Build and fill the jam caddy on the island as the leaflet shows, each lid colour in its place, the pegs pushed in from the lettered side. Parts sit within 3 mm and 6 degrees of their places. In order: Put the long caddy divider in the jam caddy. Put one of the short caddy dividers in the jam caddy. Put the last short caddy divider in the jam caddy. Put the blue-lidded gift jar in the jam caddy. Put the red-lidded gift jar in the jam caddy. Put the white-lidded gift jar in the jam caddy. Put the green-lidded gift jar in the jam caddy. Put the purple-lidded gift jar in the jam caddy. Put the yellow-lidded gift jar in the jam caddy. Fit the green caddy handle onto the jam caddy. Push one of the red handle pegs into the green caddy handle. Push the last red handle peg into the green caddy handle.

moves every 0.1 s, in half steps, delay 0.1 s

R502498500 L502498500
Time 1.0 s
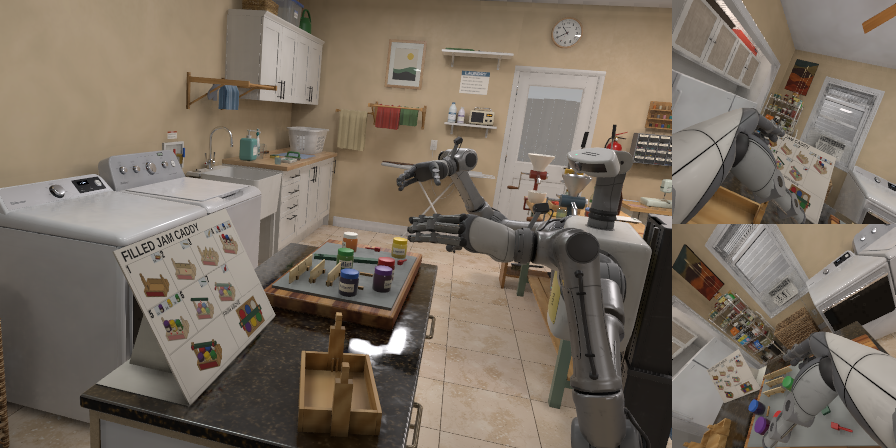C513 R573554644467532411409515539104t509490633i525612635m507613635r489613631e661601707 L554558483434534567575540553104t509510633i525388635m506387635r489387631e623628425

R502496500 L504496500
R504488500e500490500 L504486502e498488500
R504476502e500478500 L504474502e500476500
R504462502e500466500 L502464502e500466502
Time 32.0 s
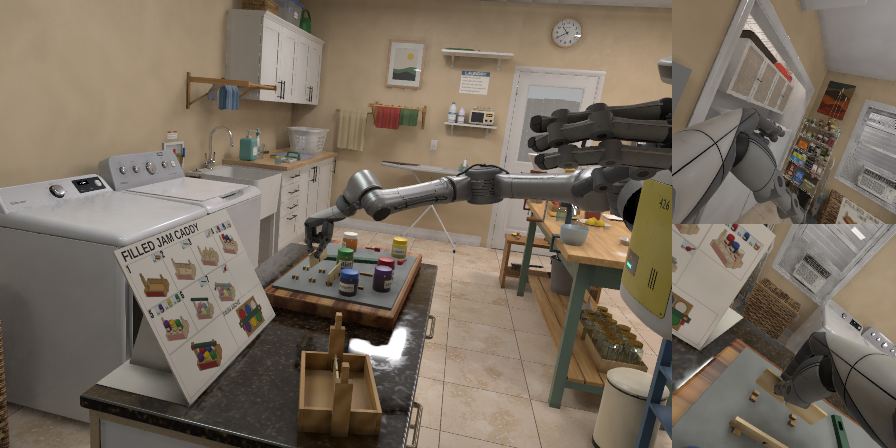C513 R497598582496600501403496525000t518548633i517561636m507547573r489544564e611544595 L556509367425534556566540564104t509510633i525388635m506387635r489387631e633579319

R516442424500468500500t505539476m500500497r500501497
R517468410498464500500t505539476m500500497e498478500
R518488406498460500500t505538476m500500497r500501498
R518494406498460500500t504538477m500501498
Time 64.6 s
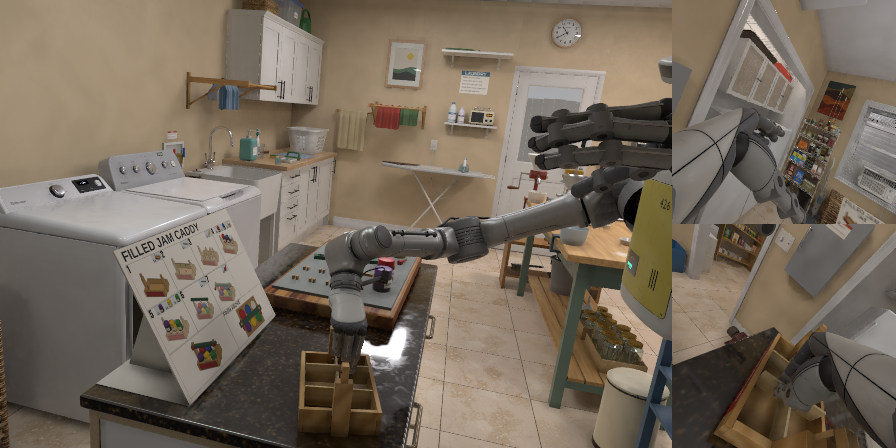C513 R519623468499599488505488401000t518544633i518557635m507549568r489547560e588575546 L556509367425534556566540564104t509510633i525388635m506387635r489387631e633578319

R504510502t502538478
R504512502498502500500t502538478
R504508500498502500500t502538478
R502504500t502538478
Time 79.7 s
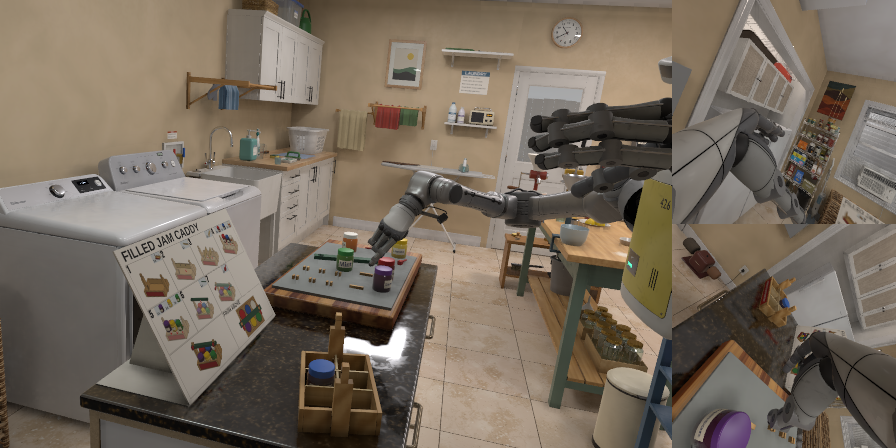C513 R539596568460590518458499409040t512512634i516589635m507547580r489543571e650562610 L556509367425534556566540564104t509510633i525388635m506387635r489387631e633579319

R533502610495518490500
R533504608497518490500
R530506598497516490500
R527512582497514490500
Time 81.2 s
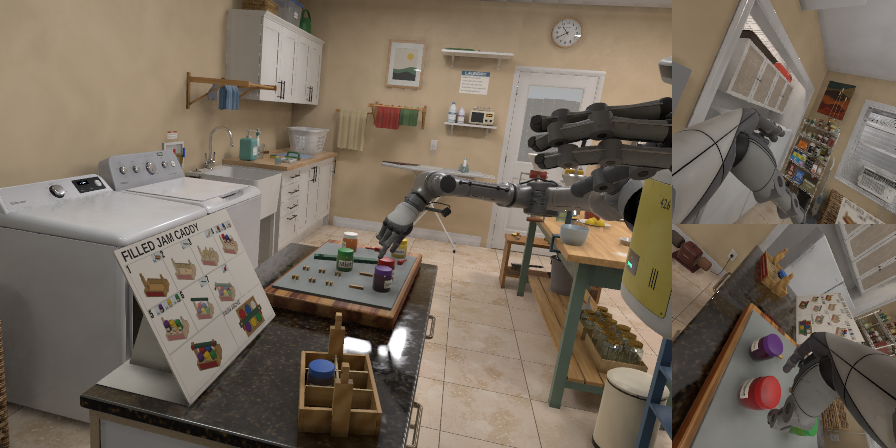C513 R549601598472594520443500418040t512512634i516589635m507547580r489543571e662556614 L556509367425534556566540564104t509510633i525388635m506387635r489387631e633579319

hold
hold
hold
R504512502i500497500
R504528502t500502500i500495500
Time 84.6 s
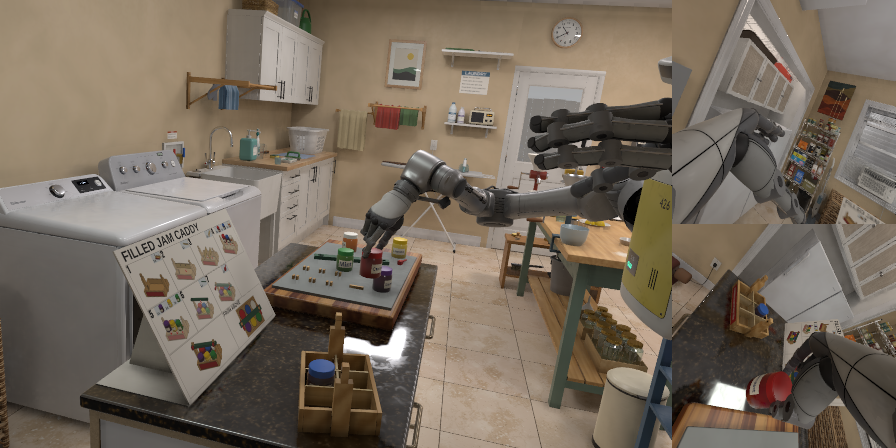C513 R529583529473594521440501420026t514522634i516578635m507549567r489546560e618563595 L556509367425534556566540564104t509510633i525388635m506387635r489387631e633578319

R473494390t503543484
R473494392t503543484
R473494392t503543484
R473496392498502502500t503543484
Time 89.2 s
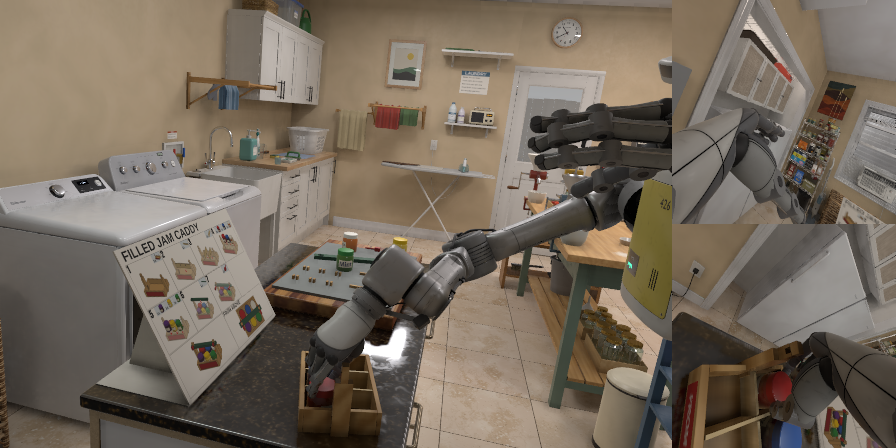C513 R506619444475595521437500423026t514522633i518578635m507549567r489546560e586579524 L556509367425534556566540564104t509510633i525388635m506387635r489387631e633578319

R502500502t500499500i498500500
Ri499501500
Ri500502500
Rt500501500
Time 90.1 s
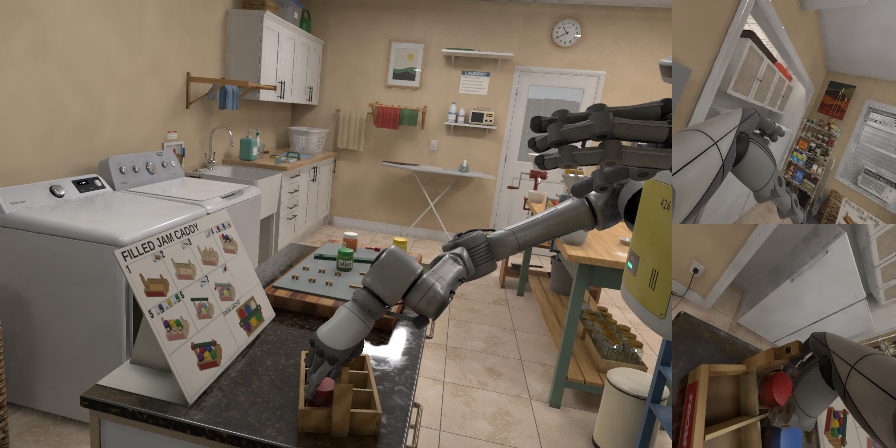C513 R506619444475595521437500423039t512513634i516589635m507548572r489544564e586579524 L556509367425534556566540564104t509510633i525388635m506387635r489387631e633578319

R504492500t500499500m500500506r500499506
R504476500t500501500i500499500m500500506r500500504
R502454502i500499500m500499505e486474503
R502428506r500500502e481462508
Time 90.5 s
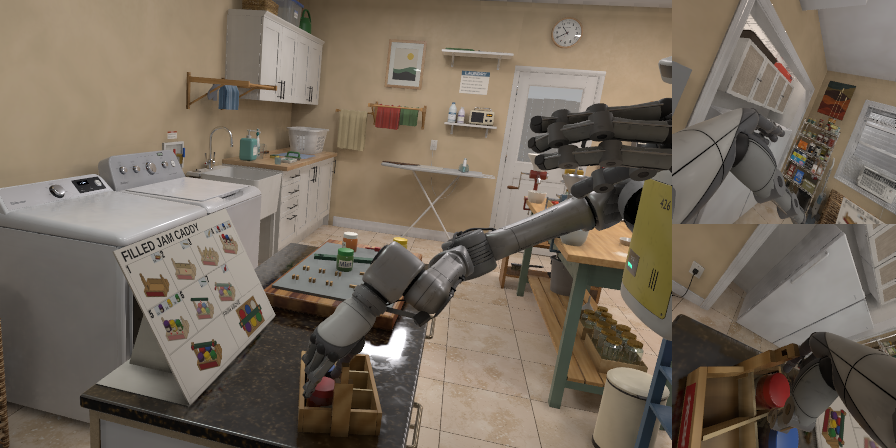C513 R506615444475595520437500423041t512512634i516590635m507548579r489543570e585577525 L556509367425534556566540564104t509510633i525388635m506387635r489387631e633578319

R505412516500502502500r500500501e479456514
R507404536502502502500
R509414563502502504500
R511442591502504504500
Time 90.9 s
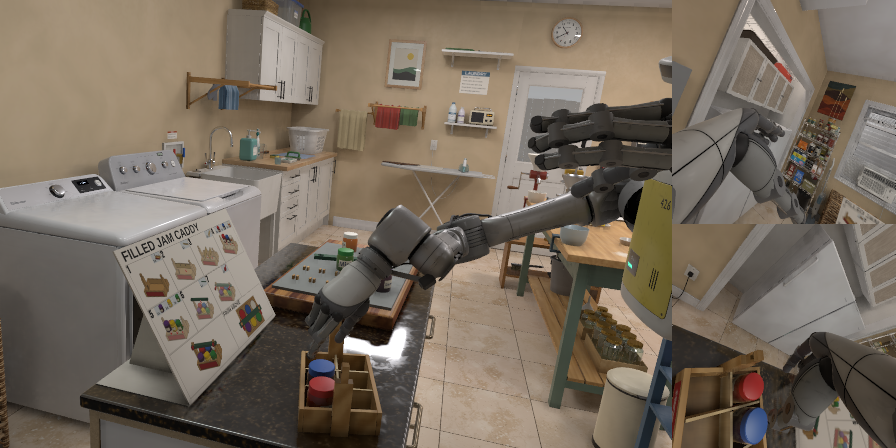C513 R507597450473594521436499423040t512512634i516589635m507547580r489543571e582569532 L556509366425534556566540564104t509510633i525388635m506387635r489387631e633578319

R513470611504506504500
R512488619504506504500
R512498621504506506500
R514502621504506506500
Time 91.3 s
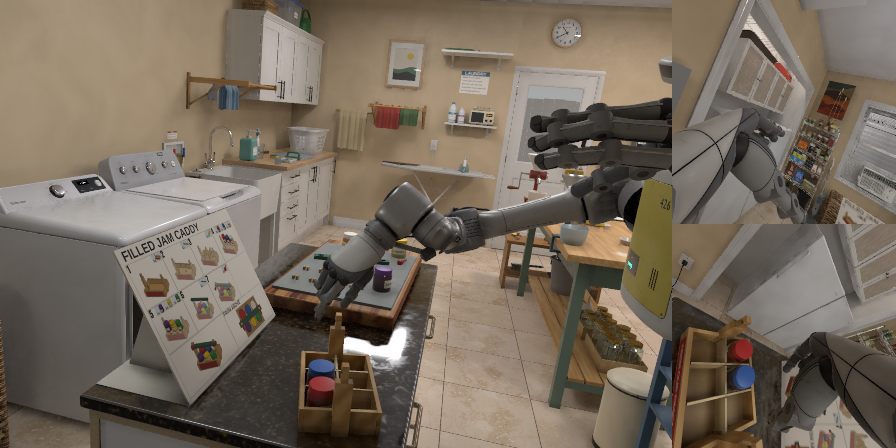C513 R509593474470592525433498426040t512512634i516589635m507547580r489543571e587570551 L556509367425534556566540564104t509510633i525388635m506387635r489387631e633578319

R514502619506504505500
R514502619506504505500
R514502619504506504500
R514502619504506504500e551494580
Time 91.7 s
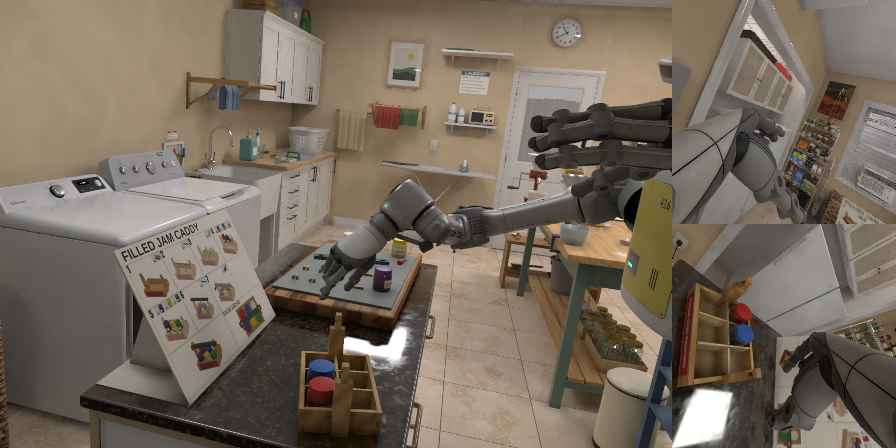C513 R511593498467590529431498428040t512512634i516589635m507547580r489543571e597572568 L556509367425534556566540564104t509510633i525388635m506387635r489387631e633578319

R514502619504506504500e552490576
R514502619504506506500e556490574
R512500619504506506500e558490568
R512502619504506504500
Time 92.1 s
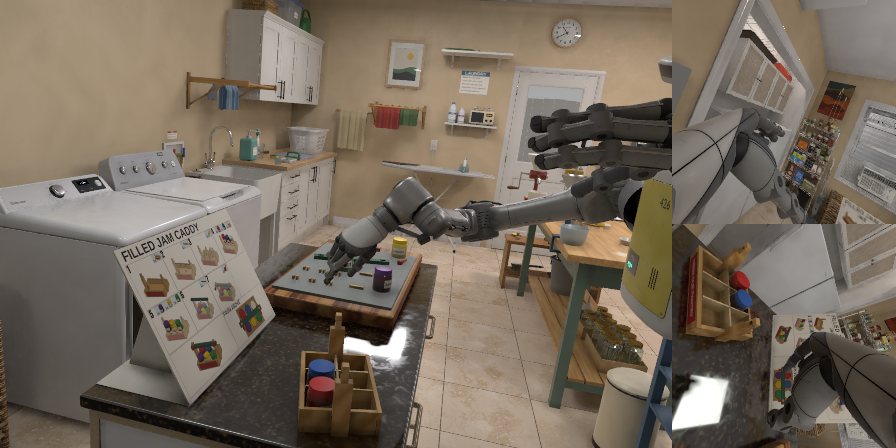C513 R513594522465588532428497430040t512512634i516589635m507547580r489543571e609570584 L556509367425534556566540564104t509510633i525388635m506387635r489387631e633579319

R514502619504506504500
R514502617504504504500
R514500619504504506500
R514500619504506506500
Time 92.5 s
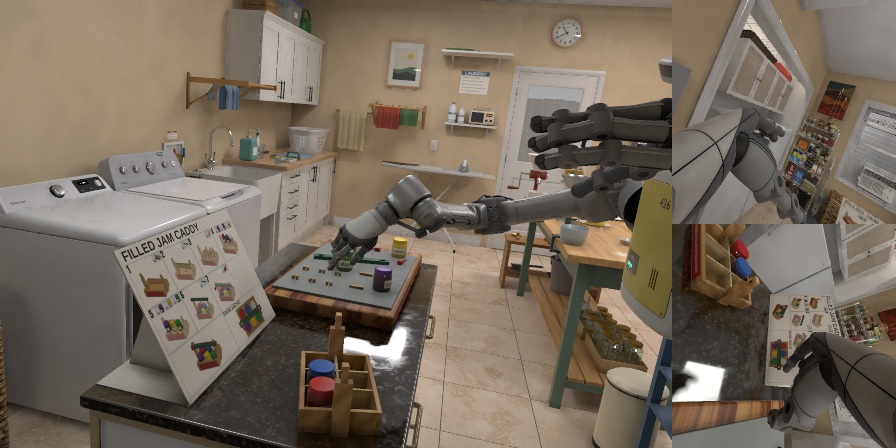C513 R515594547463586536426497433040t512512634i516589635m507547580r489543571e622567596 L556509367425534556566540564104t509510633i525388635m506387635r489387631e634579319

R514502617506506504500
R512502617506506504500
R512502619506506504500
R514500617504506506500
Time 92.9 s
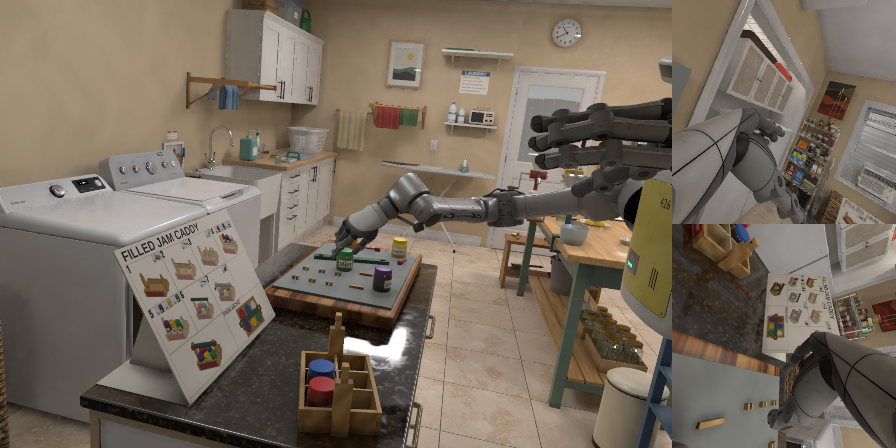C513 R517595571463583541423497436040t512512634i516589635m507547580r489543571e633562604 L556509367425534556566540564104t509510633i525388635m506387635r489387631e634579319

R514500617504506504500
R514502617506506504500
R512502617506506504500
R514502617506506504500
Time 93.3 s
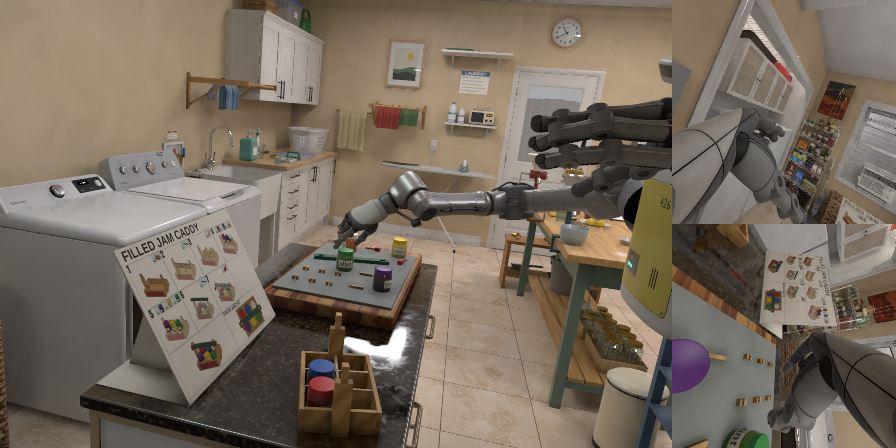C513 R519596595462581545421497439040t512512634i516589635m507547580r489543571e642558609 L556509367425534556566540564104t509510633i525388635m506387635r489387631e634579319

R514500617506506504500
R514502617506506504500
R511502615506506505500
R513500615508506505500
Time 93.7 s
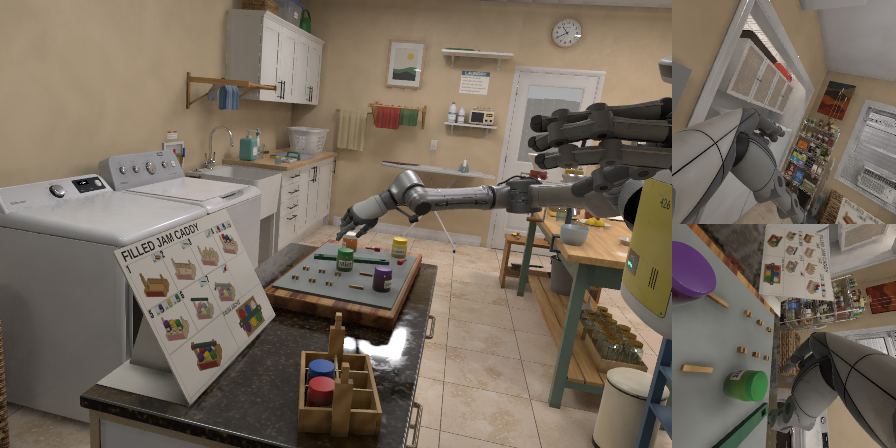C513 R521596620462578550419498442040t512512634i516589635m507547580r489543571e647553612 L556509367425534556566540564104t509510633i525388635m506387635r489387631e634579319

R513502615508506503500
R514500617508506503500
R511500615508506503500
R511502611508506503500
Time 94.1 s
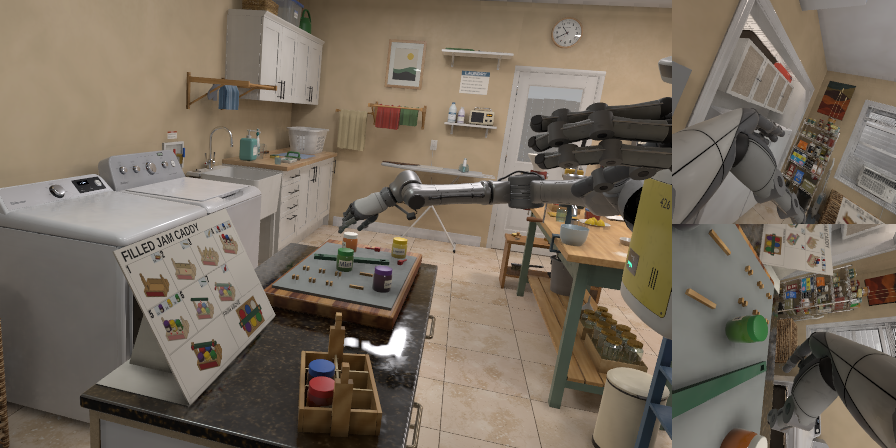C513 R523596644462574555417499445040t512512634i516589635m507547580r489543571e647550612 L556509367425534556566540564104t509510633i525388635m506387635r489387631e633579319

R511506605508506503500
R509510592506506502500
R508516570504504502500
R505518540
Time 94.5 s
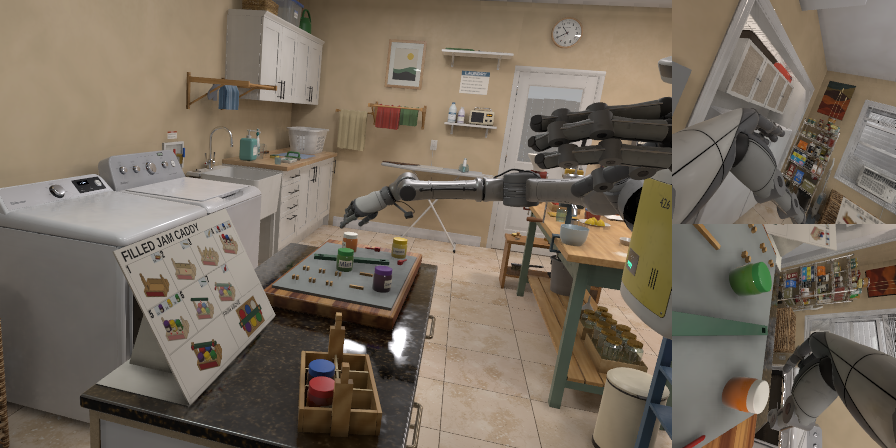C513 R525599664463571560415499448040t512512634i516589635m507547580r489543571e642550611 L556509367425534556566540564104t509510633i525388635m506387635r489387631e634579319

R503518516502502500500
R504508504
hold
hold
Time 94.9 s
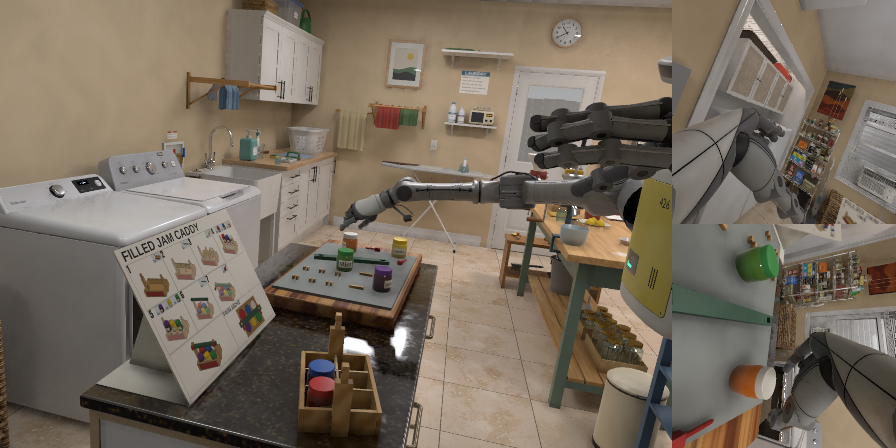C513 R525601666463571560414500448040t512512634i516589635m507547580r489543571e641551610 L556509367425534556566540564104t509510633i525388635m506387635r489387631e634579319

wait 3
R502498498
R502498496
hold
hold
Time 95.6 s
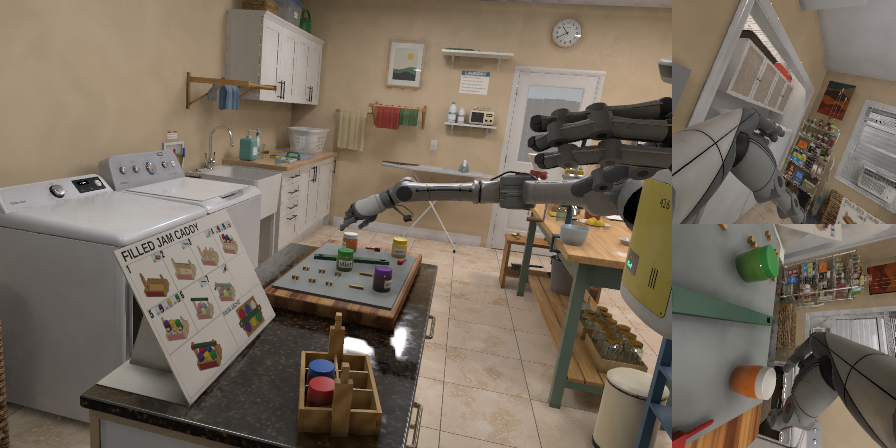C513 R525601665464571560414500448040t512512634i516589635m507547580r489543571e641551610 L556509367425534556566540564104t509510633i525388635m506387635r489387631e634579319

R500512496t500499500
R499526492t500502500i500496500
R499532492t501503500i500495500
R502522496i500495500
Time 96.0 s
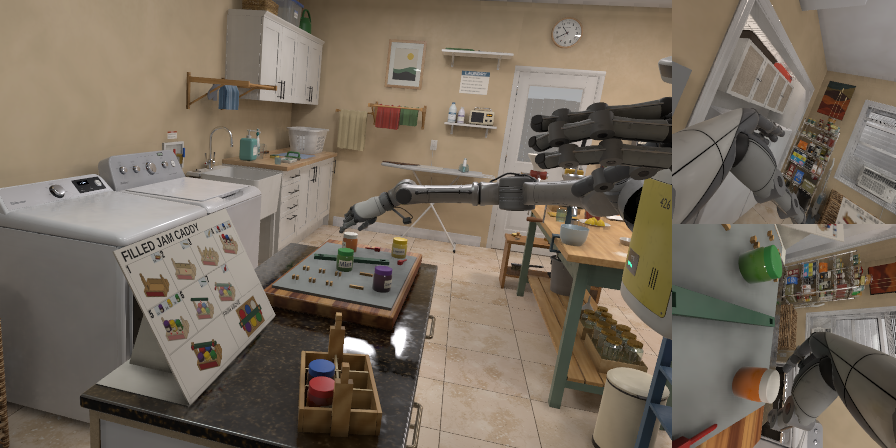C513 R524605665464571560414500448039t512513634i516587635m507547580r489543571e640554609 L556509367425534556566540564104t509510633i525388635m506387635r489387631e634579319

R502512496t501503500i500495500
Ri500495500
Rt500502500i500495500
Rt500502500i500495500
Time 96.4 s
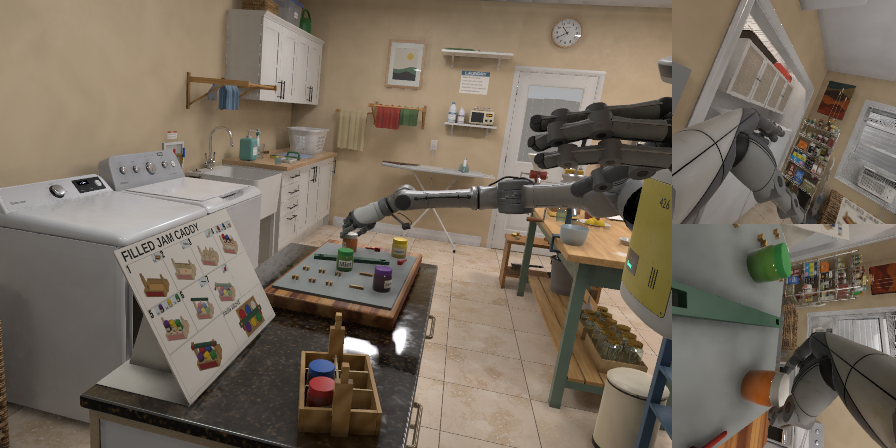C513 R524608664464571560414500448031t513516634i516580636m507547580r489543571e640555609 L556509367425534556566540564104t509510633i525388635m506387635r489387631e634579319

Rt501503500i500495500
Rt501504500i500499500
Rt500501500i500498500
Rt501518497i502481495m500500498r500500498
R502494500t503535490i505464487m500500496r500500497
R502480500t505547483i507455479r500500497
R504460498t505546483m500500497r500500497e503476508
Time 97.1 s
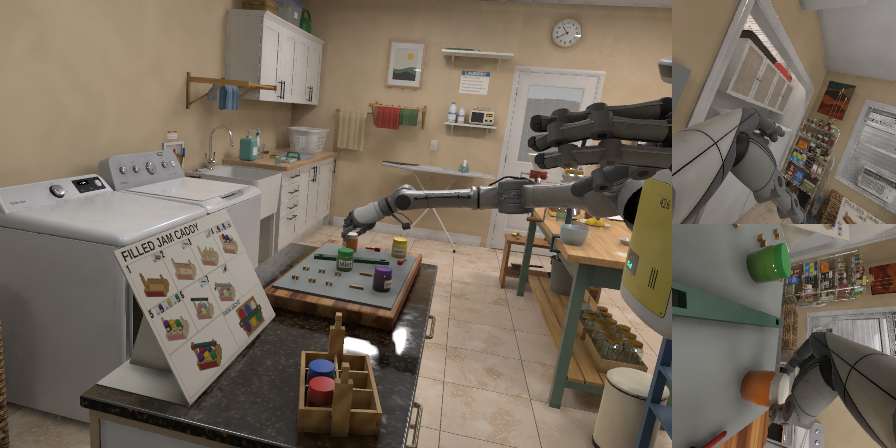C513 R524607664464571560414500448026t514520634i517576635m507547577r489543569e640554609 L556509367425534556566540564104t509510633i525388635m506387635r489387631e634579319

R503434492t505547483i507455479m500500497r500500497
R503416484t505545483i507454478m500500497r500500497
R499412460t505545483m500500497r500500497
R495418434t505545483m500500497r500501497
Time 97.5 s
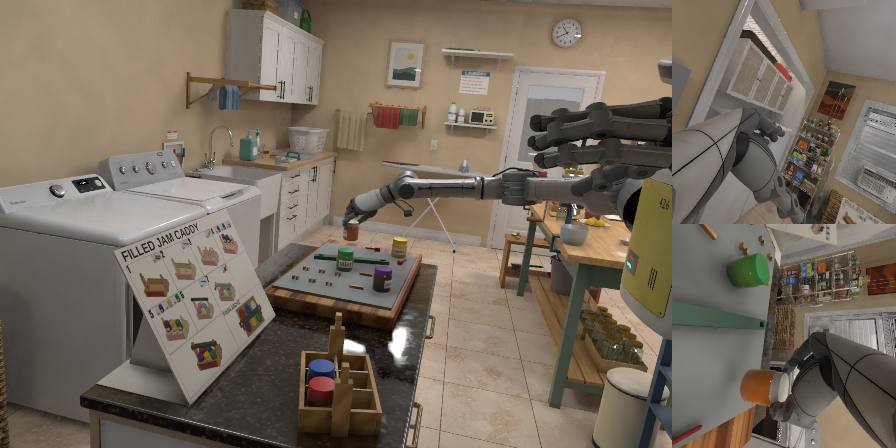C513 R524592661464571561414500448025t514521634i517577635m507547573r489543565e644546612 L556509367425534556566540564104t509510633i525388635m506387635r489387631e633579319

R493444408t505545483m500500497r500501497
R491468394t505545483i508453478m500500497r500501497
R489488387500502500500t505545483m500500497r500501498
R489492387t505545483m500501498
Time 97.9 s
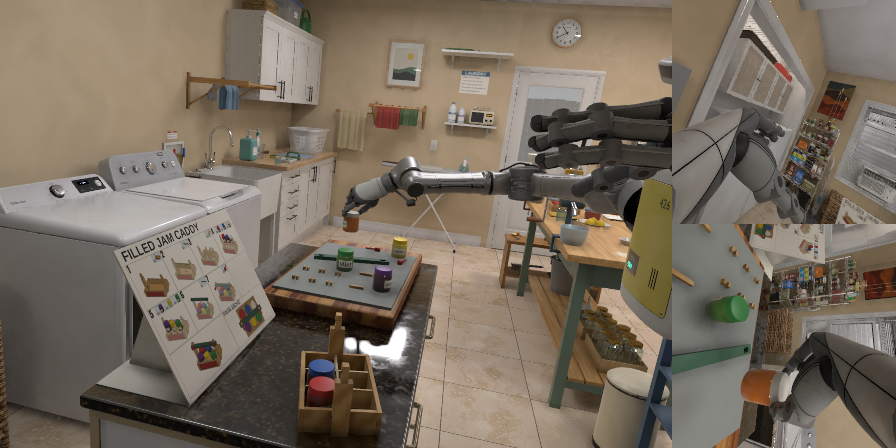C513 R522584641464571561414500449025t514521634i516578635m507547569r489545561e648546613 L556509367425534556566540564104t509510633i525388635m506387635r489387631e633579319

R489496385t505545483m500501498r500502499
R489498385t504545483m500501499
R489496387498500500500t504545483
R491496386498502500500t504545483
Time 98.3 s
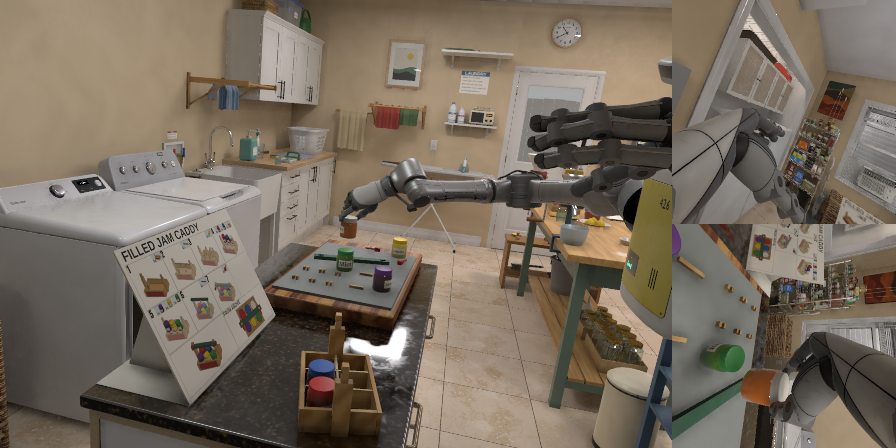C513 R519584617465571561414500450026t514521634i516578635m507548568r489547560e645552611 L556509367425534556566540564104t509510633i525388635m506387635r489387631e633579319

R491496386t504545483
R489496385t504545483
R489496387t504545483
R489494387500502500500t504545483
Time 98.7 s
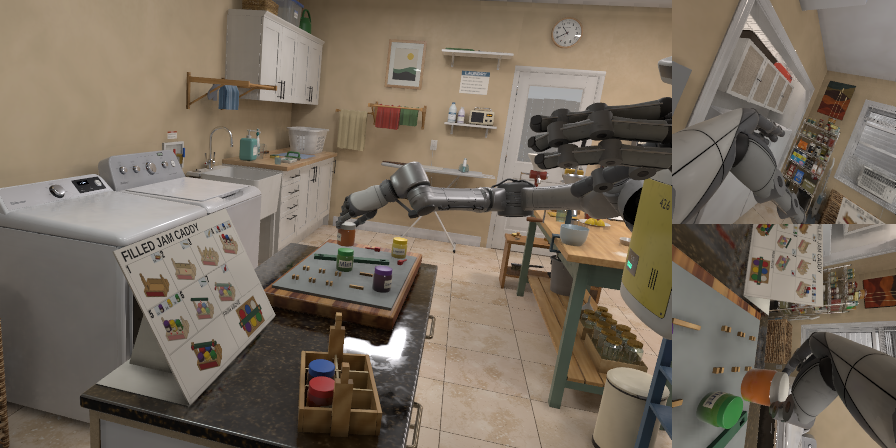C513 R517584594465571561413500451026t514521634i516578635m507548568r489547560e637558607 L556509367425534556566540564104t509510633i525388635m506387635r489387631e633578319

R491496386t504545483
R491494386t504545483e439522463
R491496386t504545483e436518459
R489494387t504545483
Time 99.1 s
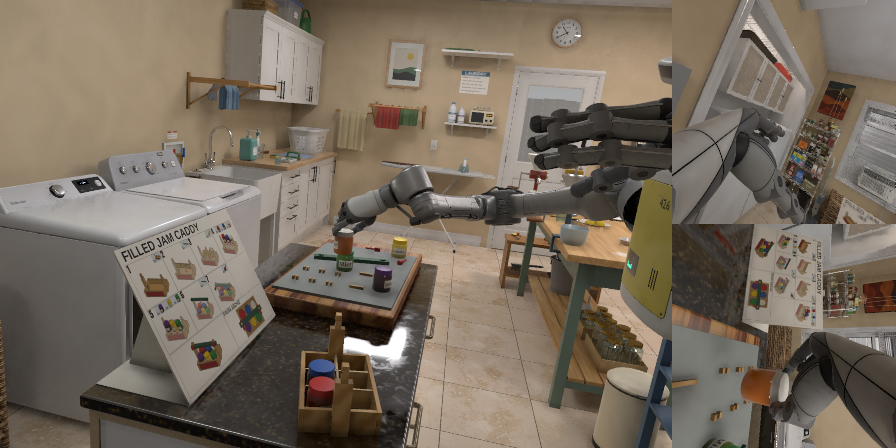C513 R514583568466571562413500451026t514521634i516578635m507548568r489547560e625563600 L556509367425534556566540564104t509510633i525388635m506387635r489387631e633578319

R491496386500502500500t504545483
R491496388t504545483
R491496388t504545483
R491496386t504545483
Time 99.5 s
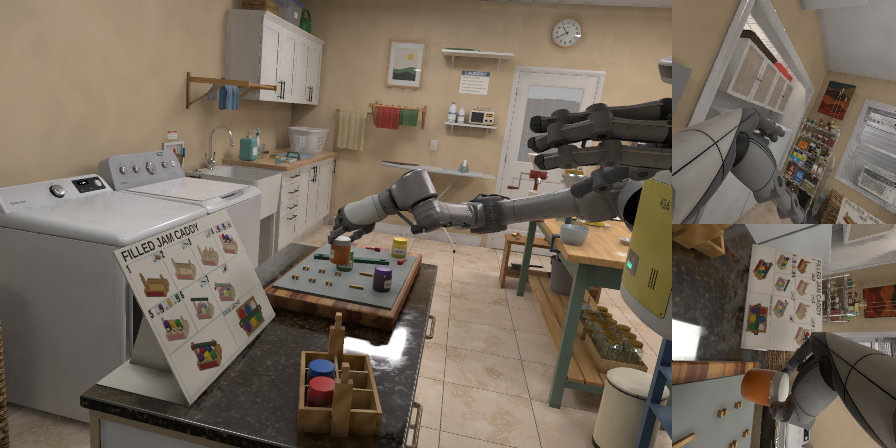C513 R512583547466571562412500452026t514521634i516578635m507548568r489547560e611568588 L556509367425534556566540564104t509510633i525388635m506387635r489387631e633578319

R491494388498502500500t504545483e434508429
R491496388t504545483e436504425
R491494388t504545483e437502419
R491496386t504545483e441502414
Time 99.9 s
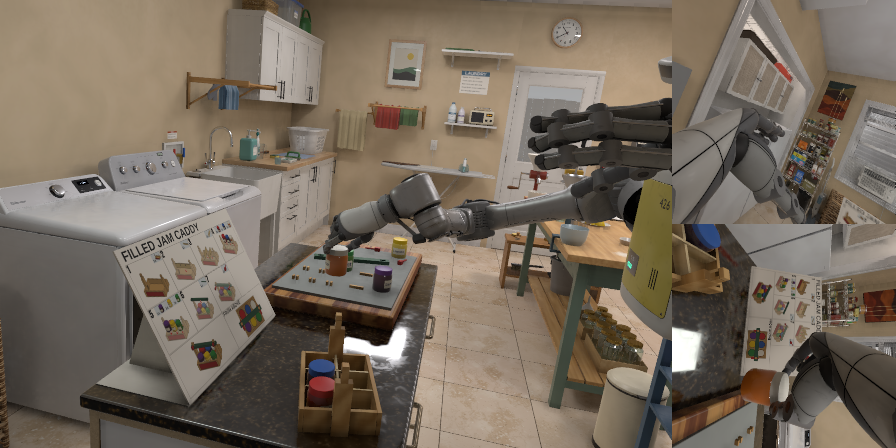C513 R509582521467571562412500453026t514521634i516578635m507548568r489547560e598569572 L556509367425534556566539564104t509510633i525388635m506387635r489387631e633578319

R491496388t503545483
R491494388t503545483
R491494388500502500500t503545483
R491494388t503545483
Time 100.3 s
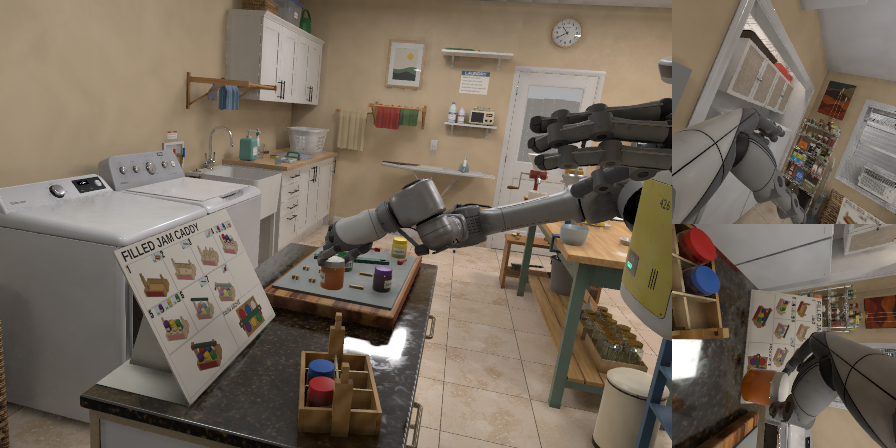C513 R507582501468571562411500454026t514521634i516578635m507548568r489547560e588569554 L556509367425534556566540564104t509510633i525388635m506387635r489387631e633578319

R491498388t503545483e464488403
R493506394t503545483e470488408
R495526412498500502500t503545483
R497550432t503545483
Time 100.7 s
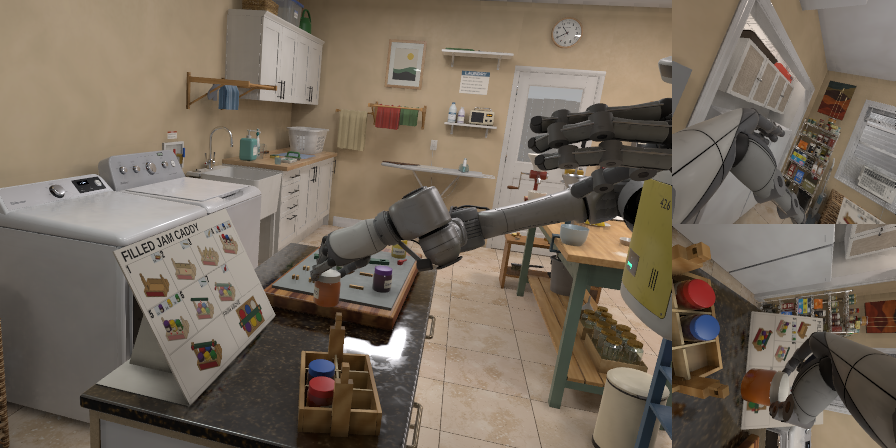C513 R505584479468571563411500455026t514521634i516578635m507548568r489547560e582568535 L556509366425534556566539564104t509510633i525388635m506387635r489387631e633578319

R499568462t503545483
R501578486t503545483
R502576500t503545483
R502568504t503545483
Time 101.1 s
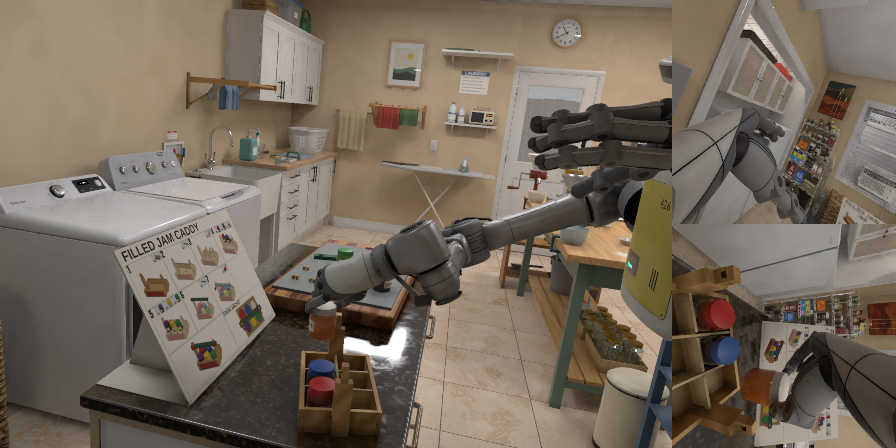C513 R504600473468571562411500455026t514521634i516578635m507548568r489547560e585575530 L556509367425534556566540564104t509510633i525388635m506387635r489387631e633578319

R504548504t503545483e510518497
R504530502t503545483e504508498
R504512502t503545483
Rt503545483
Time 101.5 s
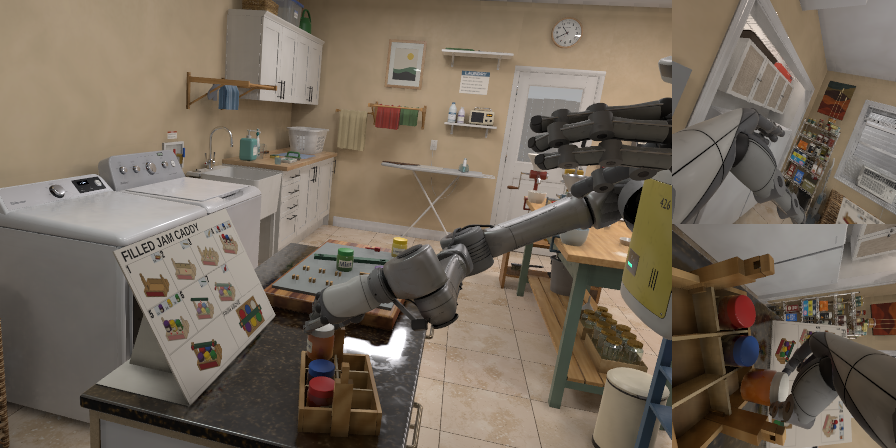C513 R504607473468571562411499455026t514521634i516578635m507548568r489547560e586578530 L556509367425534556566539564104t509510633i525388635m506387635r489387631e633578319

Rt503545483
Rt503545483
Rt503545483
Rt502545483
Rt502545483
Rt502545483
R504498504t502545483
Rt502545483
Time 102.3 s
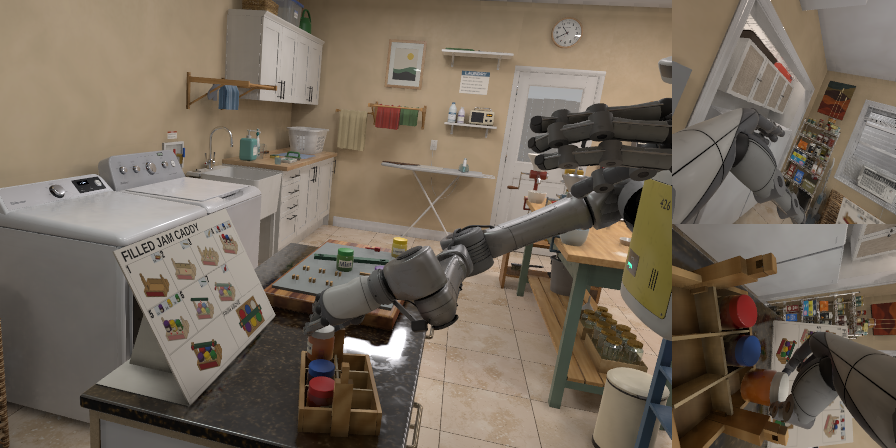C513 R504607474468572562411499455026t514521634i516578635m507548568r489547560e586578530 L556509367425534556566540564104t509510633i525388635m506387635r489387631e633578319

R504498504t502545483
Rt502545483
Rt502545483
Rt502545483
R504504502t502545483
R504518504502502498500t502545483
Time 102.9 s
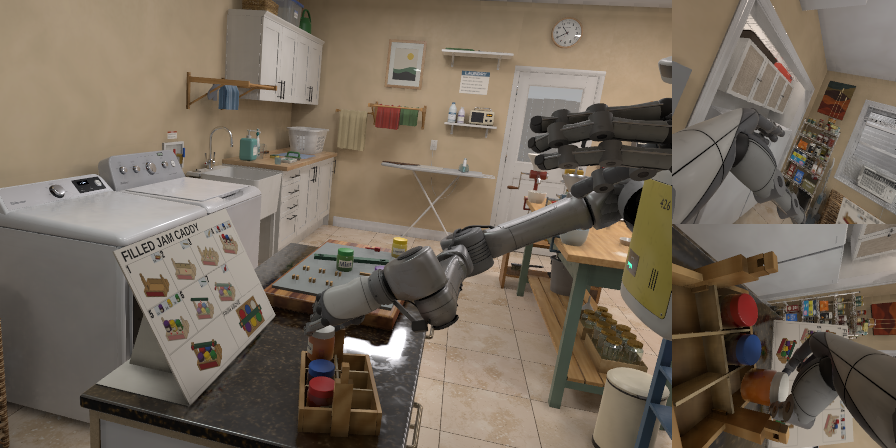C513 R504608474468572562411499455026t514521634i516578635m507548568r489547560e587578531 L556509367425534556566540564104t509510633i525388635m506387635r489387631e633578319

R504532504t502545483
R504542502t502545483
R504542500t502545483
R504534500t502545483
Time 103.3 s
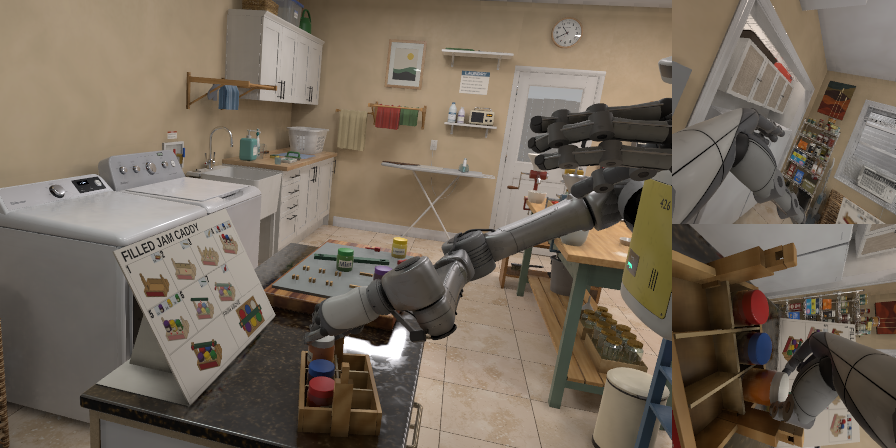C513 R505616474469571563410501456026t514521634i516578635m507548568r489547560e588582529 L556509367425534556566539564104t509510633i525388635m506387635r489387631e633578319

R502520500t502545483
R502508502t502545483
Rt502545483
Rt501545483
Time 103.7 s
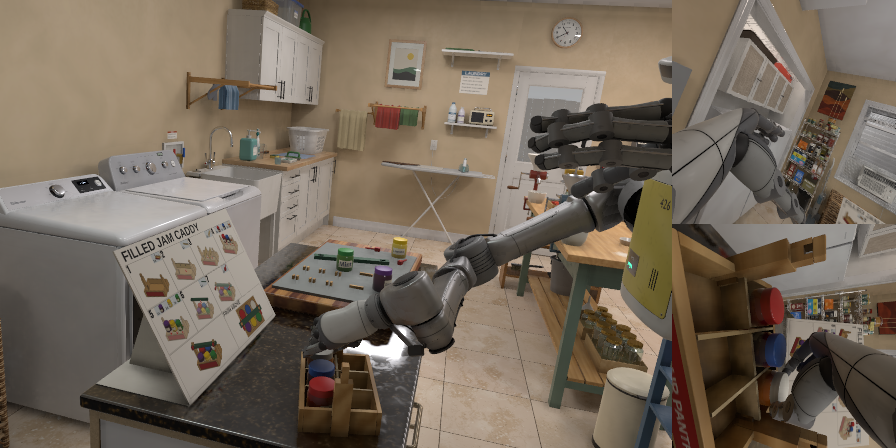C513 R505619474469571563410501455026t514521634i516578635m507548568r489547560e589583529 L556509367425534556566540564104t509510633i525388635m506387635r489387631e633578319

Rt501545483
Rt500524494i504474492
R504498502t500501500i500499500
R504500502t500499500i500501500
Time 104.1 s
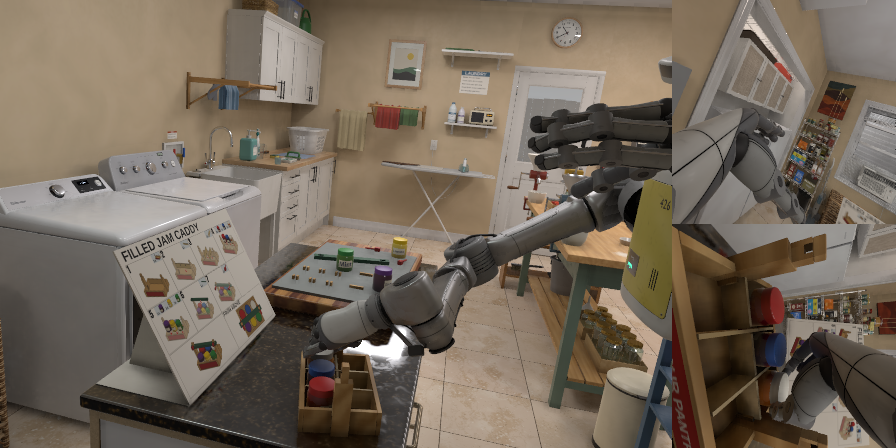C513 R505619474469571563410500455027t514520634i517578635m507548568r489547560e589583529 L556509367425534556566540564104t509510633i525388635m506387635r489387631e633578319

Ri499501500
Ri500501500
Rt500500499
Rt499496500i500504500m500500501
R502498502t499493500i500509500m500499506r500498505
Rt499493500i500510500r500497507
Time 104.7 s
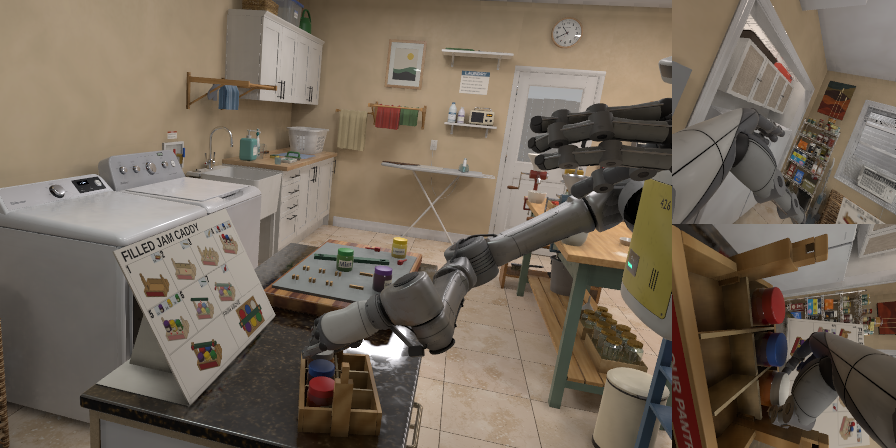C513 R505620474469571563410501455035t513515634i516584635m507548569r489546561e589583529 L556509367425534556566540564104t509510633i525388635m506387635r489387631e633578319

Rt499497500i500506500m500500506r500498508
Ri500501500m500500506r500499506
R502490502m500500506
R502476502t500501500r500500502
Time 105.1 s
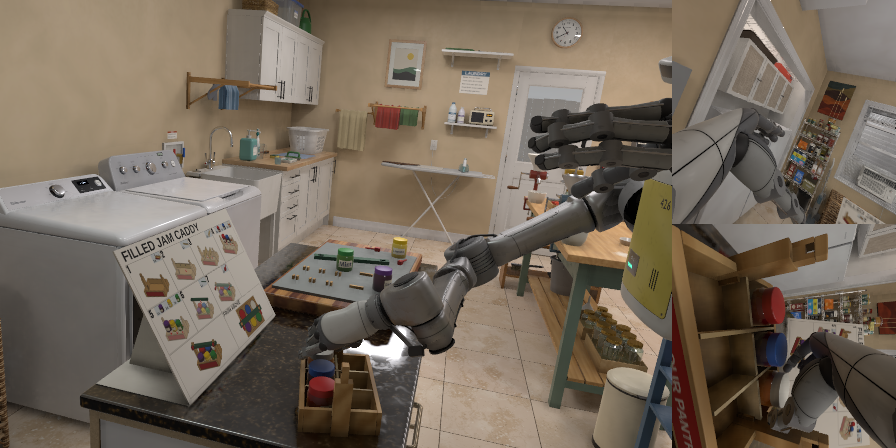C513 R505619474469571563410501455041t512512634i516589635m507547578r489544570e589583529 L556509367425534556566540564104t509510633i525388635m506387635r489387631e633578319

R502454502r500500501e486476503
R502430502
R502410506
R505402516500498500500
